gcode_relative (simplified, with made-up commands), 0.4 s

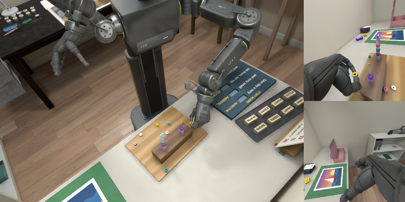R 333 -384 471, 64 -8 -77, -22 -97 -8, 81, tips 13 -10 103, 18 89 104, 3 90 105, -11 90 102, -24 88 86. L 529 -46 131, -16 -39 -91, -92 39 -1, 5, tips 15 -26 90, 16 -48 92, 5 -38 54, -8 -35 49, -18 -34 44. Base. Camera 942 -312 906, -61 17 -77, 42 90 -13

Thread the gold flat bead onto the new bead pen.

T2 G91 G1 X-8.9 Y-15.5 Z20.3 A0.0 B0.0 C0.0 S0.0
T2 M100 (thumb) -0.3 2.0 0.1
T2 M100 (index) -0.8 -1.6 0.0
T2 M100 (little) -0.2 -0.9 -0.6
